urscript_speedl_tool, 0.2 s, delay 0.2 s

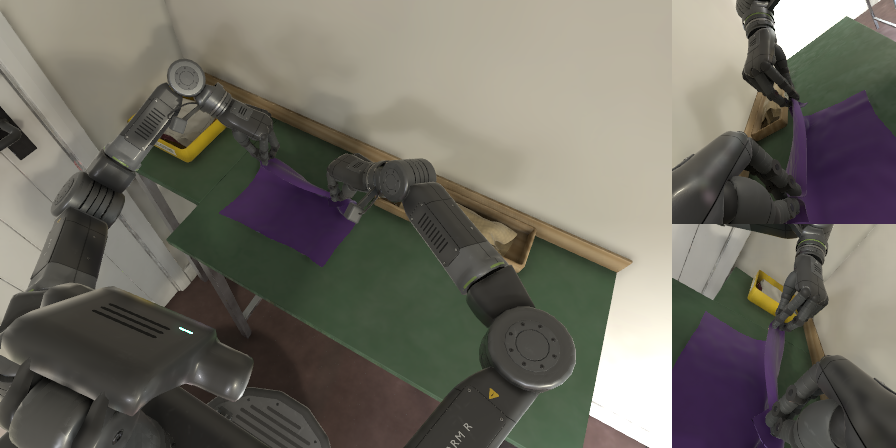R 30 676 488, -13 98 14, -68 -19 71, 0, tips 14 43 125, 24 45 124, 7 55 128, -10 43 56, -22 42 51. L -137 677 588, 19 98 -4, -95 20 23, 0, tips 15 -39 125, 24 -51 126, 6 -52 125, -10 -43 56, -22 -42 51. Base. Camera 775, 3 85 52, 100 -4 0

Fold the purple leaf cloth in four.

speedl(in_tool([0.072, -0.024, 0.037, 0.09, -0.02, -0.09]), a=5) # right
rq_move(255) # right
set_thumb([0.000, 0.000, 0.000]) # right
set_index([0.000, 0.000, 0.000]) # right
set_middle([0.000, 0.000, 0.000]) # right
set_ring([0.000, 0.000, 0.000]) # right
set_little([0.000, 0.000, 0.000]) # right
speedl(in_tool([0.069, 0.029, 0.036, -0.11, 0.01, 0.10]), a=5) # left
rq_move(255) # left
set_thumb([0.000, 0.000, 0.000]) # left
set_index([0.000, 0.000, 0.000]) # left
set_middle([0.000, 0.000, 0.000]) # left
set_ring([0.000, 0.000, 0.000]) # left
set_little([0.000, 0.000, 0.000]) # left
set_base([0.000, 0.000, 0.00])
